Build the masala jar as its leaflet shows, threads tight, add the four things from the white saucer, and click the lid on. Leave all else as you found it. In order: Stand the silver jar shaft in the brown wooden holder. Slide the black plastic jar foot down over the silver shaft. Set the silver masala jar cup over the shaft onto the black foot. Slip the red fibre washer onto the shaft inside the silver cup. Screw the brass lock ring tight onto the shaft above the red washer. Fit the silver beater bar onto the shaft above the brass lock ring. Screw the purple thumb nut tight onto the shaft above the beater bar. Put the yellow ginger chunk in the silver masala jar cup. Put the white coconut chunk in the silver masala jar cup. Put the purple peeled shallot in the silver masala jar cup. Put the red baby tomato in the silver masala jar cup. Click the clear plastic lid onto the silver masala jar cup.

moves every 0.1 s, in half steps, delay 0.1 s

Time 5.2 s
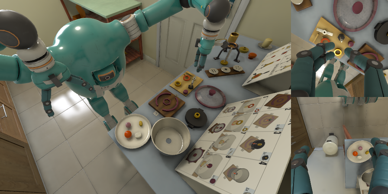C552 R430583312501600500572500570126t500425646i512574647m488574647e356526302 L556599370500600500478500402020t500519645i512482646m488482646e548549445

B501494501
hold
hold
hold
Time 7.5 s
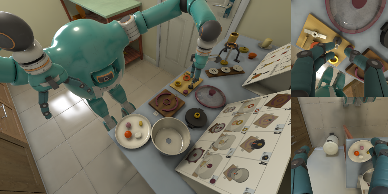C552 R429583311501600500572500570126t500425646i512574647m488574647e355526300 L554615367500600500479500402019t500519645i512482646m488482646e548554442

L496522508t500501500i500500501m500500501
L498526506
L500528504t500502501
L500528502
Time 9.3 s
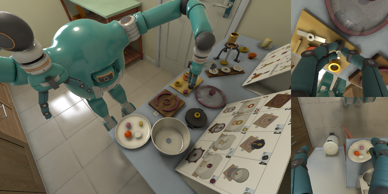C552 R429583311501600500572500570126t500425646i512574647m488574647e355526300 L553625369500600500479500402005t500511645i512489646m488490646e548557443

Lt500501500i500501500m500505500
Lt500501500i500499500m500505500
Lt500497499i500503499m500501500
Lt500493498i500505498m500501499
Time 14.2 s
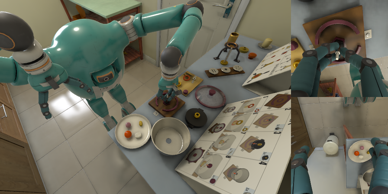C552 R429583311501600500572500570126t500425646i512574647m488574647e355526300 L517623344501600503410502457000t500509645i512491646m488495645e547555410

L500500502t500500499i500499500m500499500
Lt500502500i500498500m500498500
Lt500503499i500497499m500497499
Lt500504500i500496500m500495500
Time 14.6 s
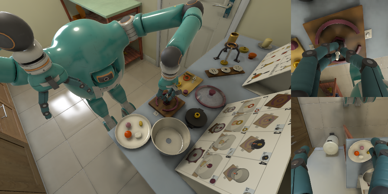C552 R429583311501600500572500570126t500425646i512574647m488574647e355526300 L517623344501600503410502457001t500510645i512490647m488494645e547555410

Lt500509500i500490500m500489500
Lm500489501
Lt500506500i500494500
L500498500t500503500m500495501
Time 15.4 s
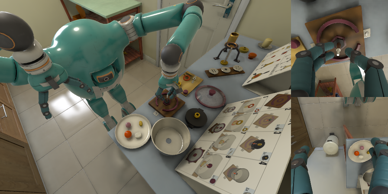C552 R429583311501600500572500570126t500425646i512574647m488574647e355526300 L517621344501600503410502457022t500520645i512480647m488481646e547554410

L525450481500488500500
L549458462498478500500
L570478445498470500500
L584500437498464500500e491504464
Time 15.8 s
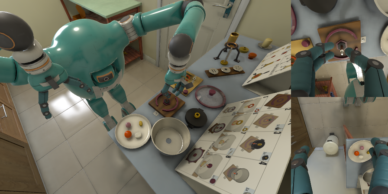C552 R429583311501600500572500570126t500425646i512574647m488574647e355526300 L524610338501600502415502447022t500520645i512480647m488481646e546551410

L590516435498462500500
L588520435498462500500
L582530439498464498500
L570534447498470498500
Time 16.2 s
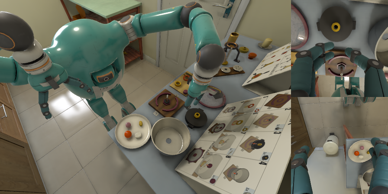C552 R429583311501600499572500570126t500425646i512574647m488574647e355526300 L543613325499600501433501425022t500520645i512480647m488481646e544554400

L545532468498480498500
L519528485498488498500
hold
L500504500
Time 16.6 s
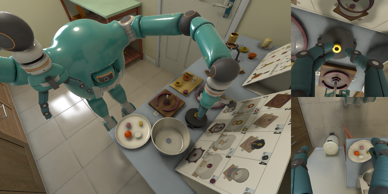C552 R429583311501600499572500570126t500425646i512574647m488574647e355526300 L551619319500600500444500417022t500520645i512480647m488481646e542559393

hold
hold
L498504504t500505500i500496500m500495500
L496510508
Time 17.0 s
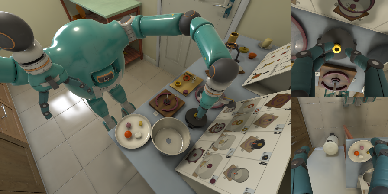C552 R429583311501600500572500570126t500425646i512574647m488574647e355526300 L551620319501600500444500417022t500520645i512480647m488481646e542559393

L496516510i500496500
L496520510
L496524506
L498524502
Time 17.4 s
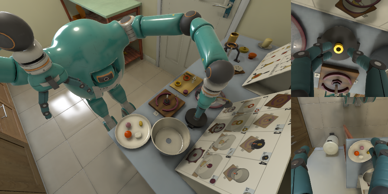C552 R429583311501600500572500570126t500425646i512574647m488574647e355526300 L550623321501600500444500417032t500525645i512476647m488476646e543560395

L498520500
L498516500
L500508500
hold
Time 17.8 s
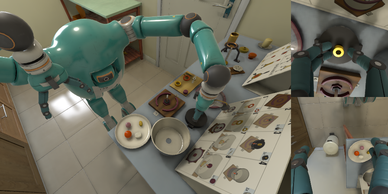C552 R429583311501600500572500570126t500425646i512574647m488574647e355526300 L550627321501600500444500417032t500525645i512476647m488476646e544562395

hold
L500500500t500496500i500505500m500504500
hold
Lt500496500i500505500m500504500
Lt500496500i500505500m500504500
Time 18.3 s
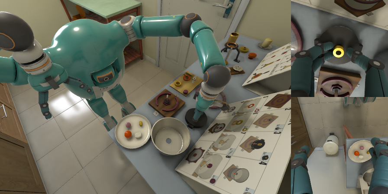C552 R429583311501600500572500570126t500425646i512574647m488574647e355526300 L550627321501600500444500417025t500522645i512480647m488479646e544563395

Lt500496500i500505500m500504500
Lt500496500i500505500m500504500
Lt500496500i500505500m500504500
Lt500496500i500505500m500504500
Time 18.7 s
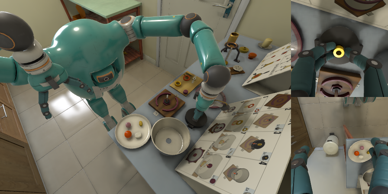C552 R429583311501600500572500570126t500425646i512574647m488574647e355526300 L550627321501600500444500417017t500518645i512484647m488483646e544563395

Lt500501500i500501500m500504500
Lt500499500i500502499m500499500
Lt500493498i500506498m500504499
Lt500486495i500510496m500507497
Lt500485494i500512496m500510496
Lm500511496
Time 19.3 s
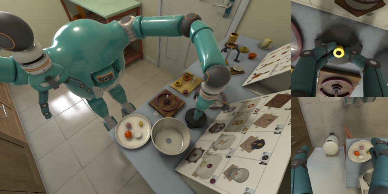C552 R429583311501600500572500570126t500425646i512574647m488574647e355526300 L550627321501600500444500417013t500516645i512486647m488485646e544563395

Li500512495m500511496
Lt500489496i500509497m500509497
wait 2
L500492500
L500482500
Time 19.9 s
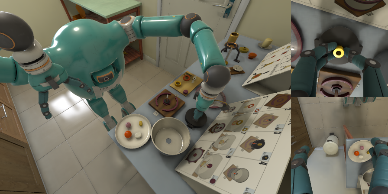C552 R429583311501600500572500570126t500425646i512574647m488574647e355526300 L550627321501600500444500417012t500515645i512487647m488486646e544563395

L496462502
L488442508
L469428521500502500500t500488495i500510496
L451426536500504500500t500487494i500511495m500511496e501452540
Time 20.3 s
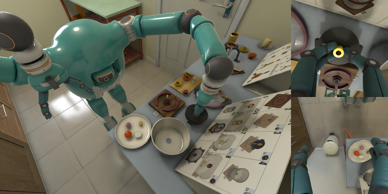C552 R429583311501600500572500570126t500425646i512574647m488574647e355526300 L548618322501600500444500417012t500515645i512487647m488486646e544559396

L436436544500506500500t500485494i500512495m500512496e502454542
L428448551t500485493i500513495m500512495e504464548
L422464555500504502500e504472544
L420472555500504502500
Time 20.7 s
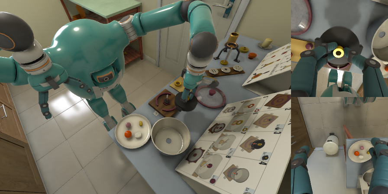C552 R429583311501600500572500570126t500425646i512574647m488574647e355526299 L534605332501600499441500419011t500515645i512487647m488486646e544550405

L424492553500504502500
L434504546
L459514527
L484516511
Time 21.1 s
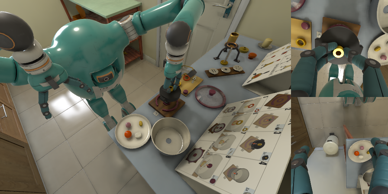C552 R429583311501600500572500570126t500425646i512574647m488574647e355526299 L519604343501600499439499421011t500515645i512487647m488486646e545547413

hold
hold
L500500498500502500500
hold
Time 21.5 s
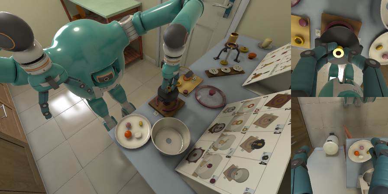C552 R429583311501600500572500570126t500425646i512574647m488574647e355526299 L518606343500600499439499421011t500515645i512487647m488486646e545547413

hold
L502500500
L502504500
L502508500502498498500
L500510500
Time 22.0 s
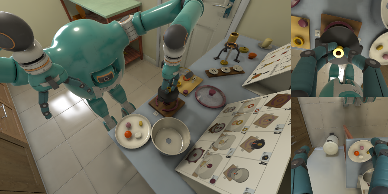C552 R429583311501600500572500570126t500425646i512574647m488574647e355526299 L518607343500600499439499421011t500515645i512487647m488486646e545548413

L500510500
L500512500
L500512500502500500500
L500510500
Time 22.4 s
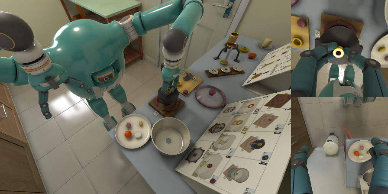C552 R429583311501600500572500570126t500425646i512574647m488574647e355526299 L518609343501600500439501420011t500515645i512487647m488486646e545548412

L500510500
L500512500
L500512500
L500510500
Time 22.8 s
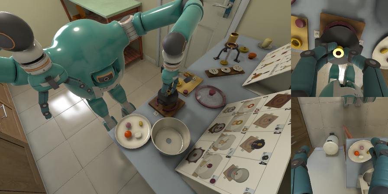C552 R429583311501600500572500570126t500425646i512574647m488574647e355526299 L518611343501600501439501420011t500515645i512487647m488486646e546550412

L500510500
L500510500
L500512500e498496498
L500512500e498496498
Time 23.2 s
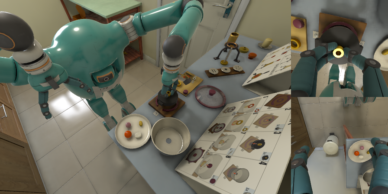C552 R429583311501600500572500570126t500425646i512574647m488574647e355526299 L518614343501600501439501420011t500515645i512487647m488486646e546551411

L498510500e500500500
L500510500e502506500
L500510500
L500510500
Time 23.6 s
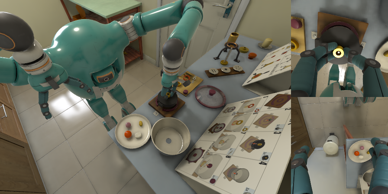C552 R429583311501600500572500570126t500425646i512574647m488574647e355526299 L518617343501600501439501421011t500515645i512487647m488486646e546551411

L500512500
L500512500
L500512500
L500510500
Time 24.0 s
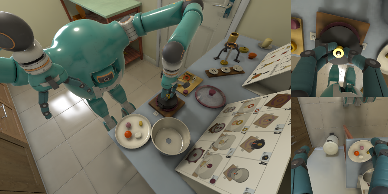C552 R429583311501600500572500570126t500425646i512574647m488574647e355526299 L518619343501600501439501420011t500515645i512487647m488486646e546552411

L500510500
L500510500
L500512500
L500512500
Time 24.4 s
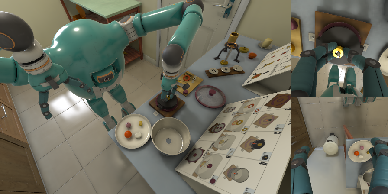C552 R429583311501600500572500570126t500425646i512574647m488574647e355526299 L518621343501600501439501420011t500514645i512487647m488485646e547553411

L500500500t500487495m500514495
hold
hold
hold
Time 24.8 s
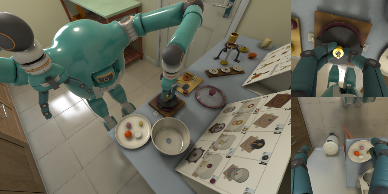C552 R429583311501600500572500570126t500425646i512574647m488574647e355526299 L518622343501600501439501420011t500515645i512487647m488486646e547553411

hold
L500498500
hold
L500494500
L500488500
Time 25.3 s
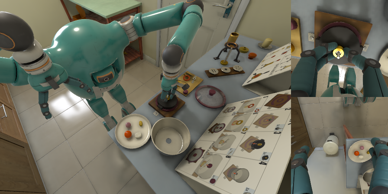C552 R429583311501600500572500570126t500425646i512574647m488574647e355526299 L518622343501600501439501420011t500515645i512488647m488486646e547553411

L500480500
L500474500
L500470500
L500468500
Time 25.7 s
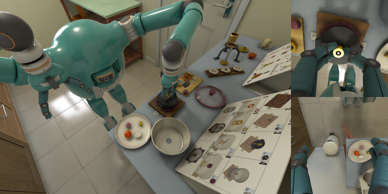C552 R429583311501600500572500570126t500425646i512574647m488574647e355526299 L518618343501600501439501421011t500515645i512488647m488486646e546552411

L500466500
L500466500
L500470500
L498472500
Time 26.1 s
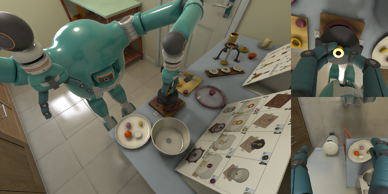C552 R429583311501600500572500570126t500425646i512574647m488574647e355526299 L518610343501600501439501420011t500515645i512488647m488486646e546549412

L498476500
L500482500
hold
hold
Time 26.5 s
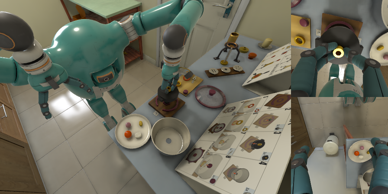C552 R429583311501600500572500570126t500425646i512574647m488574647e355526299 L518606343501600501439501421011t500515645i512488647m488486646e545547412

L500500500
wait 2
L500504500
L500510500502498498500
L500512500
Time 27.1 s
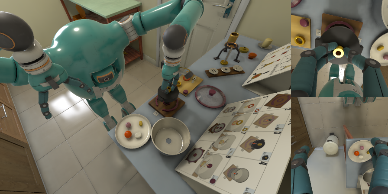C552 R429583311501600500572500570126t500425646i512574647m488574647e355526299 L518606343501600501440501420011t500515645i512488647m488486646e545548412

L500510498
L500510500
L500512500502500500500
L500512500
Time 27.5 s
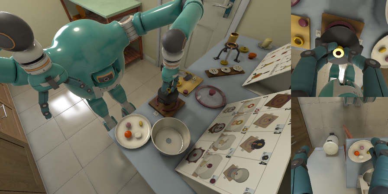C552 R429583311501600500572500570126t500425646i512574647m488574647e355526299 L518609343502600502440503420011t500515645i512488647m488486646e545548411

L500510500
L500510500e500500500
L500512500e500498502
L500512500
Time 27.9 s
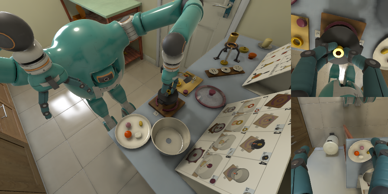C552 R429583311501600500572500570126t500425646i512574647m488574647e355526299 L518611343502600503440503420011t500515645i512488647m488486646e545549411

L500510500
L500510500
L500510500
L500512500
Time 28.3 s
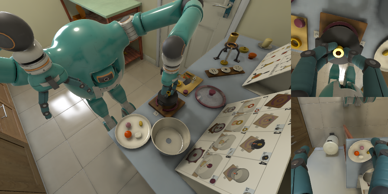C552 R429583311501600500572500570126t500425646i512574647m488574647e355526299 L518614343502600503440503420011t500515645i512488647m488486646e545550410

L500512500
L500512500
L500510500
L500510500
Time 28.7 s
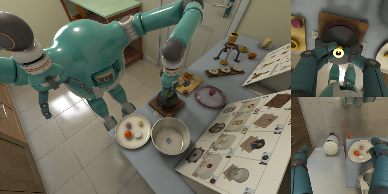C552 R429583311501600500572500570126t500425646i512574647m488574647e355526299 L518617343502600503440503420011t500515645i512488647m488486646e546551410

L500510500
L500512500
L500512500
L500512500
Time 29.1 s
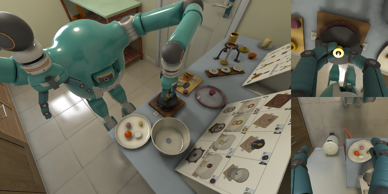C552 R429583311501600500572500570126t500425646i512574647m488574647e355526299 L518619343502600503440503420011t500515645i512488647m488486646e546552410

L500510500
L500510500
L500510500
L500512500
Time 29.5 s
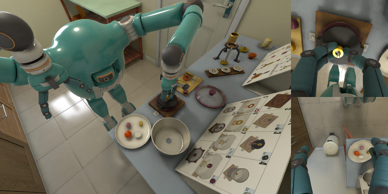C552 R429583311501600500572500570126t500425646i512574647m488574647e355526299 L518621343502600502440503420011t500515645i512488647m488486647e546553410

L500498500
hold
hold
hold
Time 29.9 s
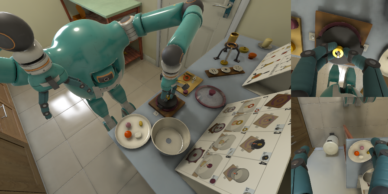C552 R429583311501600500572500570126t500425646i512574647m488574647e355526299 L518621343502600502440503420011t500514645i512487647m488486647e546553410

hold
hold
L500494500
L500488500
L500480500
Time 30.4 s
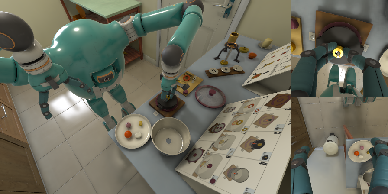C552 R429583311501600500572500570126t500425646i512574647m488574647e355526299 L518621343502600503440503420011t500515645i512487647m488486647e546553410

L500474500
L500470500
L500468500
L500468500
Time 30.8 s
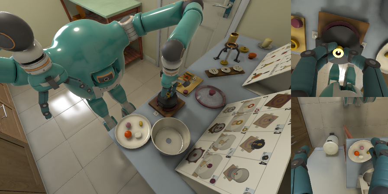C552 R429583311501600500572500570126t500425646i512574647m488574647e355526299 L518616343502600503440503420011t500515645i512487647m488486647e546551410

L500468500
L500470500
L500472500
L500478500
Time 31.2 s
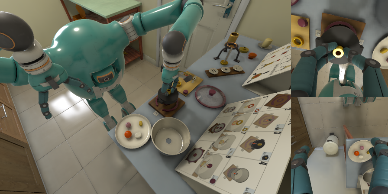C552 R429583311501600500572500570126t500425646i512574647m488574647e355526299 L518609343502600502440503420011t500515645i512487647m488486647e545549411

L500486500m500514493
L500492500
hold
hold
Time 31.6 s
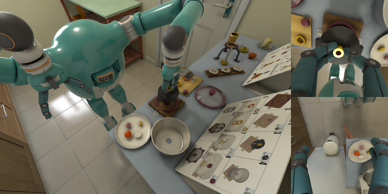C552 R429583311501600500572500570126t500425646i512574647m488574647e355526299 L518606343502600502440503420011t500515645i512488647m488486646e545548411

hold
L500504500
L500508500500502498500
L500510500498502498500
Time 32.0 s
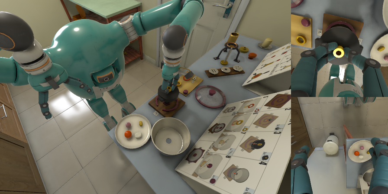C552 R429583311501600500572500570126t500425646i512574647m488574647e355526299 L518606343502600502440503420011t500515645i512488647m488487646e545548411

L500510500m500513495
L500510500
L500512500
L500512500498500500500
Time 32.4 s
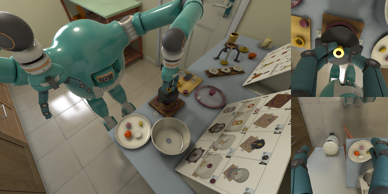C552 R429583311501600500572500570126t500425646i512574647m488574647e355526299 L519608343503600502439503420011t500515645i512488647m488486646e545549411

L500512500
L500510500
L498510500e498496498
L498510500
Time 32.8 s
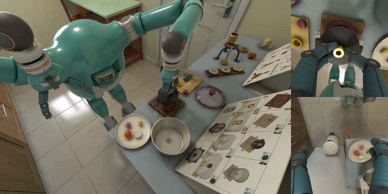C552 R429583311501600500572500570126t500425646i512574647m488574647e355526299 L519611343503600501439502420011t500515645i512488647m488486646e546550411

L500510500
L502512500
L500512500
L500512500
